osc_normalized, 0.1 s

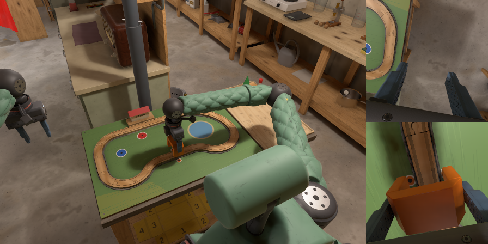R 620 -14 100, 0 0 -100, -100 -1 0, 89. L 621 479 364, 0 0 -100, -1 100 0, 54. Base. Camera -121 265 965, 67 -29 -68, -41 -91 -2

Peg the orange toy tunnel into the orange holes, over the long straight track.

[0.000, 0.001, -0.033, 0.000, 0.000, 0.000, -0.35, 0.000, 0.000, 0.000, 0.000, 0.000, 0.000, 0.01, 0.000, 0.000, 0.000]
